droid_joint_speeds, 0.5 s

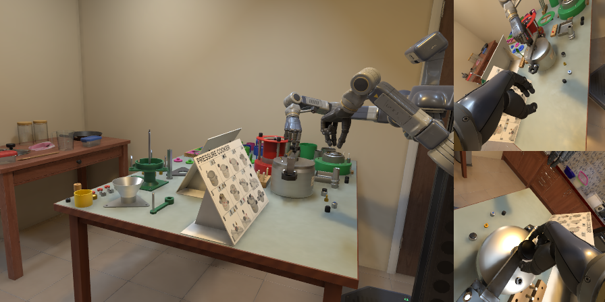R joints 14 90 -79 56 117 -82 -63, 532 13 220, -1 0 -100, -26 97 0, 36, tips 15 12 124, 15 82 125, 6 44 74, -10 40 66, -22 39 60. L joints 90 84 -53 101 115 -97 -33, 359 351 312, 0 1 -100, -62 79 0, 21, tips 15 -29 124, 24 -65 125, 6 -65 126, -10 -40 66, -22 -39 60. Torso joints 561. Base. Camera 369 1457 493, 32 -92 -21, -94 -33 4

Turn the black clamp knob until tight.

[-0.51, 0.06, 0.01, -0.84, 0.01, -0.78, -1.19, 0.62, 0.000, 0.000, 0.000, 0.000, 0.000, 0.000, 0.000, 0.000, 0.000, 0.000, 0.000, 0.000, 0.000, 0.000, 0.000, 0.00, 0.01, 0.00, 0.01, 0.01, 0.00, 0.01, 0.78, 0.000, 0.000, 0.000, 0.000, 0.000, 0.000, 0.000, 0.000, 0.000, 0.000, 0.000, 0.000, 0.000, 0.000, 0.000, -0.001, 0.000, 0.000, 0.000]
